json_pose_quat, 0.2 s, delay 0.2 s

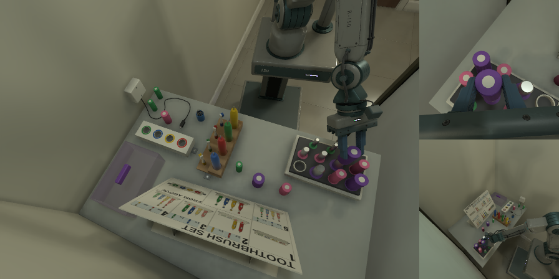R 580 219 149, 61 32 -72, 46 -89 0, 37. Camera 889 -54 775, -39 -20 -90, -24 96 -11
{"arm": {"position": [0.580, 0.219, 0.149], "rotation": [0.090, -0.901, -0.220, -0.363], "gripper": 0.037}}

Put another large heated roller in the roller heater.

{"arm": {"position": [0.580, 0.220, 0.133], "gripper": 0.027}}
